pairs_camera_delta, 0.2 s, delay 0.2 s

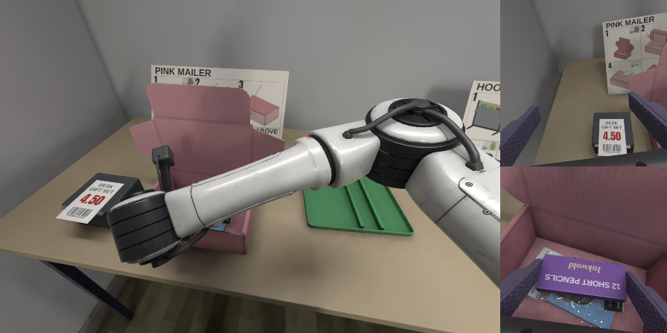R -112 85 472, -1 9 100, 100 -1 1, 117. L -395 -67 226, -5 -18 98, 100 4 6, 128. Base. Head 0 40. Camera 424, 0 -77 -64

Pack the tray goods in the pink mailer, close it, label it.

R: position x=+0 y=+9 z=+7 rotation rx=+0.0 ry=+0.4 rz=+0.3 grip=+11 | L: position x=+0 y=+0 z=+0 | base forward=+0 left=+0 turn_left=+0.0
